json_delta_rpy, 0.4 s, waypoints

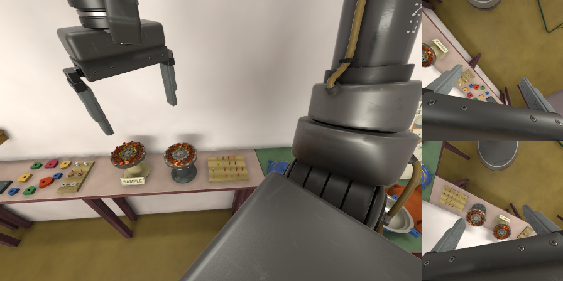R 357 -149 542, 0 0 -100, 0 100 0, 110. L 583 246 498, 0 0 -100, 0 100 0, 110. Base. Head -46 43. Camera 108 -60 694, 51 -53 -68, -72 -69 0

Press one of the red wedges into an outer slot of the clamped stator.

{"right": {"position": {"x": 5.5, "y": -15.4, "z": -11.8}, "rotation": {"roll": -0.4, "pitch": -0.4, "yaw": -11.2}, "grip": 0.55}, "left": {"position": {"x": 0.0, "y": 0.1, "z": 0.0}}}
